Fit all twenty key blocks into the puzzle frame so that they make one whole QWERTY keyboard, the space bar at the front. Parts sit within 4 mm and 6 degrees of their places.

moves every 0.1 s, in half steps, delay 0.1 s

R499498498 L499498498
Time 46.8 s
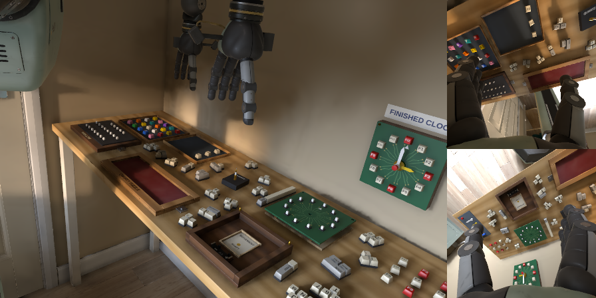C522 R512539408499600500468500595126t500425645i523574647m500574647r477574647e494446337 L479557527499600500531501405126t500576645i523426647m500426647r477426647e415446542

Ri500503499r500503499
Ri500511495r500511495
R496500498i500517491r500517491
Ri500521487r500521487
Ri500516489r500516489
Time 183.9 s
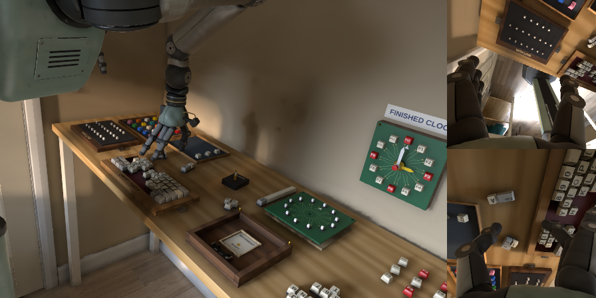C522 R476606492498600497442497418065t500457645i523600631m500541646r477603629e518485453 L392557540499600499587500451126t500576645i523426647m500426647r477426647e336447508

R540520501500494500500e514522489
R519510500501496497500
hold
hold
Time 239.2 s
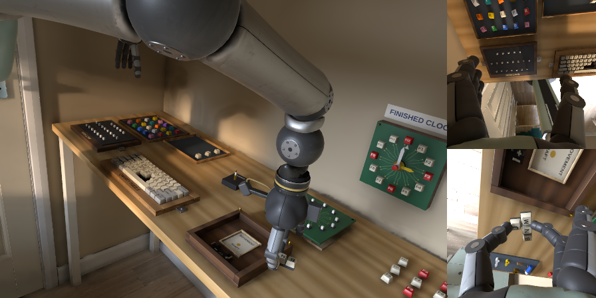C522 R539604384502600503537496593028t500476644i523588641m500522646r477588640e493497333 L427557546499600500554501416126t500576645i523426647m500426647r477426647e362446545

R438498563501442502500r500495503
R436498564501440502500
R437498562500442500500e518492534
R438498563500440500500e519492542
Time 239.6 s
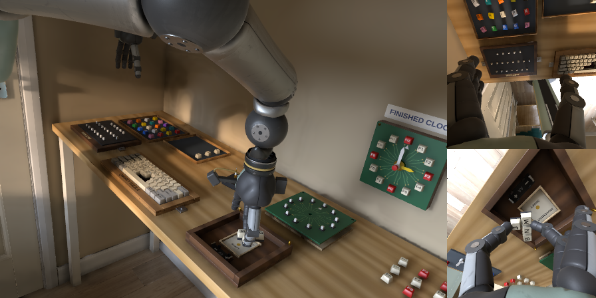C522 R526603398499600503492497600028t500476644i523588641m500522646r477583643e496496338 L428557546499600500554501416126t500576645i523426647m500426647r477426647e362446545

R439498565501440502500e519494547
R438498563501442502500
R438498563500440500500
R438498563500440500500
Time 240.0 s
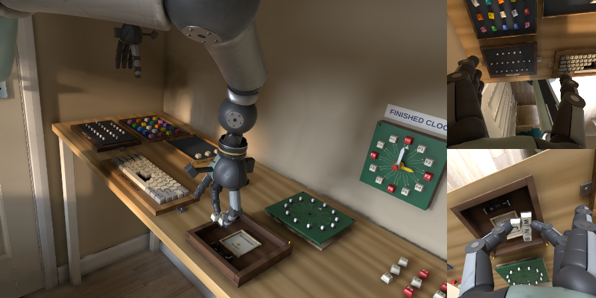C522 R512603412498600503449496586028t500476644i523588641m500522646r477582644e499494347 L428557546499600500554501416126t500576645i523426647m500426647r477426647e362446545

R436498564501440502500
R436498564501440502500e514492573
R440498562500442500500
R441498564500442500500
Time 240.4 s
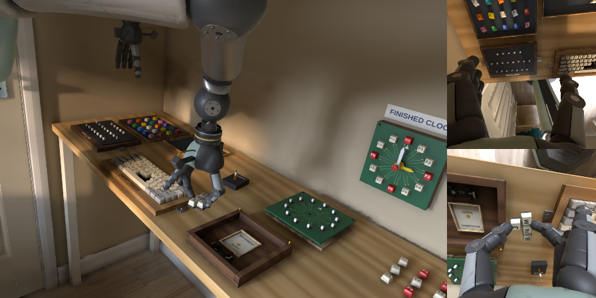C522 R498603426496600502416496554028t500476644i523588641m500522646r477582644e503494360 L428557546499600500554501416126t500576645i523426647m500426647r477426647e362446545

R439500565500440500500
R439498565500440500500
R438498563500440500500
R436498564500440500500e491494590
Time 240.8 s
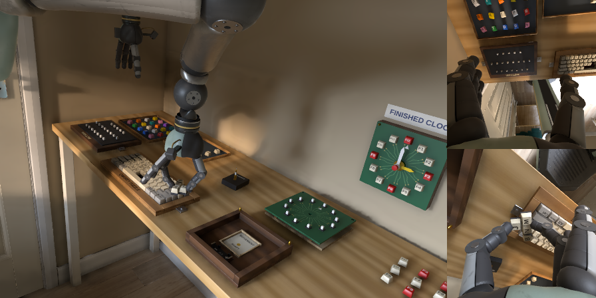C522 R485603440496600500401496513028t500476644i523588641m500522646r477582644e504493378 L427557546499600500554501416126t500576645i523426647m500426647r477426647e362446545

R438500563500440500500e484490594
R438500563500440500500
R440502562501442502500
R444510555501446502500
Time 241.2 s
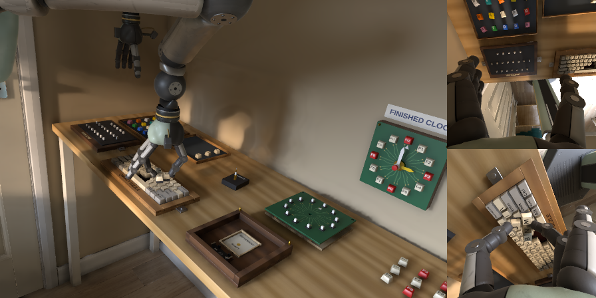C522 R471603455496600498406496467028t500476644i523588641m500522646r477582644e500492398 L427557546499600500554501416126t500576645i523426647m500426647r477426647e362446545

R455514546500456500500
R468514531500468500500
R478512518502480499500
R490508506502490499500
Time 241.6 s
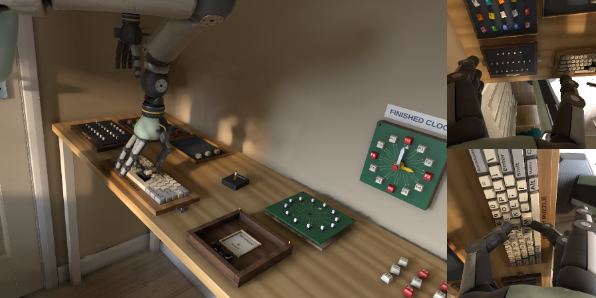C522 R461606465496600497422495438028t500476644i523588641m500522646r477582644e495494413 L427557546499600500554501416126t500576645i523426647m500426647r477426647e362446545

hold
R501498497500498500500
hold
hold
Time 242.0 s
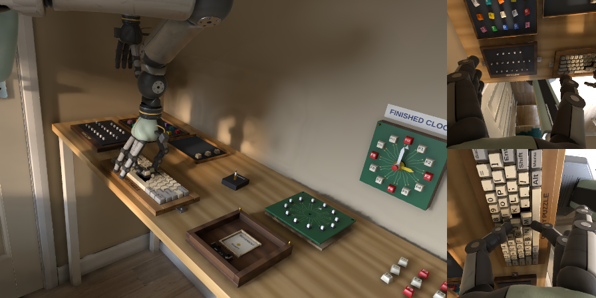C522 R460607466497600497425496434028t500476644i523588641m500522646r477582644e494494414 L427557546499600500554501416126t500576645i523426647m500426647r477426647e362446545

hold
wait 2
R501498495
hold
hold
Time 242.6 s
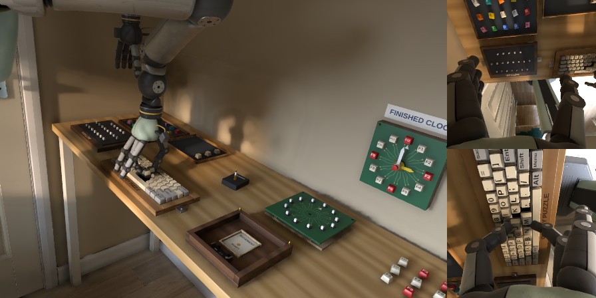C522 R460607466497600497425496434028t500476644i523588641m500522646r477582644e494494414 L427557546499600500554500416126t500576645i523426647m500426647r477426647e362446545

hold
R498504497501500502500
R498508497
R500512496501500502500
